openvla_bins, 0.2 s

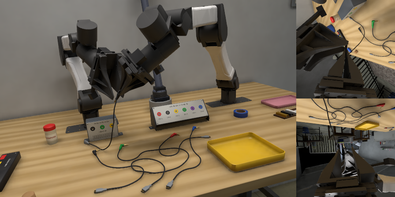R -91 -10 640, 66 58 -48, 67 -16 73, 35. L -71 -20 624, -76 64 14, 57 75 -35, 3. Camera 329, -9 -96 -28

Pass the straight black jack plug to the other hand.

127 125 128 128 127 127 120 128 128 128 128 128 128 0
